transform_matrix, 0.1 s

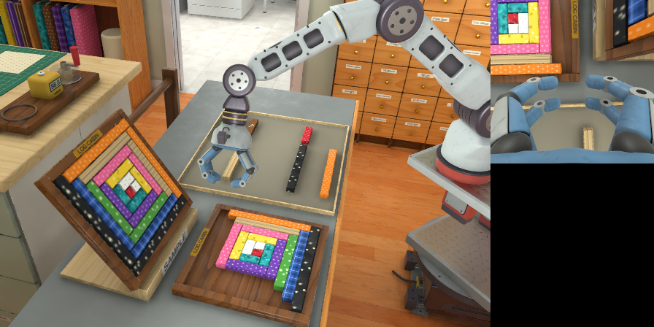R 1035 -154 72, 32 30 -90, 69 -72 0, 37, tips 18 -26 131, 18 26 131, -18 27 131, -18 -26 131. Base. Camera 1444 629 758, -42 -70 -58, -87 50 2
matrix: 0.650 0.689 0.319 1.035 0.621 -0.724 0.299 -0.154 0.437 0.004 -0.899 0.072; gripper: 0.037; thumb: 0.018 -0.026 0.131; index: 0.018 0.026 0.131; middle: -0.018 0.027 0.131; ring: -0.018 -0.026 0.131
base: 0.000 0.000 0.000

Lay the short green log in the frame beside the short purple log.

matrix: 0.648 0.696 0.309 1.010 0.627 -0.718 0.302 -0.205 0.432 -0.001 -0.902 0.072; thumb: 0.018 -0.027 0.131; middle: -0.018 0.026 0.131
